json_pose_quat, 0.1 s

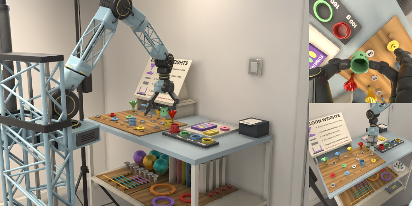R 669 -132 118, 0 1 -100, -47 88 1, 38, tips 0 -34 158, 30 95 176, 0 28 160, -30 94 176. Camera -1037 -1296 584, 79 57 -20, 58 -81 -1
{"arm": {"position": [0.669, -0.132, 0.118], "rotation": [0.000, -0.243, 0.970, 0.004], "gripper": 0.038, "thumb": [0.000, -0.034, 0.158], "index": [0.030, 0.095, 0.176], "middle": [0.000, 0.028, 0.160], "ring": [-0.030, 0.094, 0.176]}}

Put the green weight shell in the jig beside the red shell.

{"arm": {"position": [0.653, -0.181, 0.112], "rotation": [-0.003, -0.255, 0.967, 0.000], "gripper": 0.023, "thumb": [0.000, -0.027, 0.155], "middle": [0.000, 0.017, 0.156]}}
